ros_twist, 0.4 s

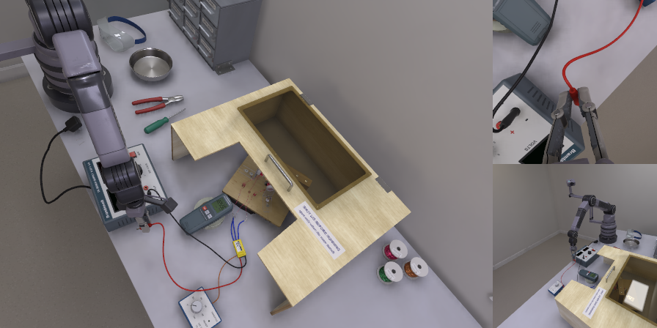R 575 -34 106, 20 6 -98, 82 -56 13, 9. Camera 862 -101 868, -34 42 -84, 56 81 18

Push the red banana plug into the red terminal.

twist: {linear: {x: -0.083, y: -0.007, z: 0.043}, angular: {x: 0.64, y: -0.26, z: -0.04}}
gripper: {position: 0.000}
